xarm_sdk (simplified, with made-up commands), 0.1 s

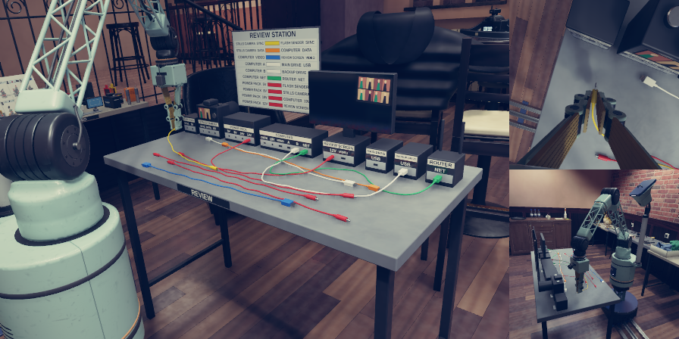R 709 481 75, -2 -1 -100, 21 -98 1, 10. Base. Camera -251 -874 466, 67 65 -36, 67 -74 -8
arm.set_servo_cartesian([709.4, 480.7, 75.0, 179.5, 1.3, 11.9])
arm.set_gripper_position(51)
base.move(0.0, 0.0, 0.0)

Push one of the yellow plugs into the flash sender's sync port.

arm.set_servo_cartesian([740.1, 516.8, 66.9, 180.0, -0.1, 1.9])
arm.set_gripper_position(0)
